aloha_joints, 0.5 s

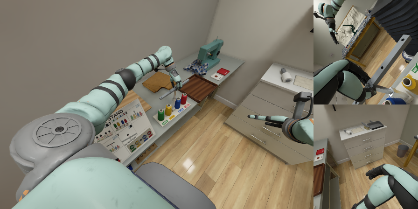R joints 74 72 -67 132 -158 94 -46, 470 -169 339, 45 59 -67, 49 -79 -36, 81, tips 13 -10 103, 18 89 104, 3 90 105. L joints 69 40 -46 43 142 -111 -63, 577 221 248, 10 -6 -99, 34 94 -3, 15, tips 14 -25 104, 17 -52 105, 4 -52 105. Torso joints 336. Base. Head 32 47. Camera 84 42 683, 55 36 -76, 53 -85 -2
[1.211, 0.694, -0.809, 0.750, 2.486, -1.936, -1.096, 0.19, 0.014, -0.025, 0.104, 0.017, -0.052, 0.105, 0.004, -0.052, 0.105, 1.286, 1.248, -1.167, 2.311, -2.756, 1.644, -0.797, 1.00, 0.013, -0.010, 0.103, 0.018, 0.089, 0.104, 0.003, 0.090, 0.105, 0.336, 0.000, 0.000, 0.000, 0.558, 0.819]

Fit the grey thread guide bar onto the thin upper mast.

[1.212, 0.699, -0.808, 0.762, 2.490, -1.938, -1.086, 0.23, 0.014, -0.022, 0.105, 0.017, -0.055, 0.105, 0.004, -0.054, 0.105, 1.286, 1.248, -1.167, 2.311, -2.756, 1.644, -0.797, 1.00, 0.013, -0.010, 0.103, 0.018, 0.089, 0.104, 0.003, 0.090, 0.105, 0.336, 0.000, 0.000, 0.000, 0.558, 0.819]
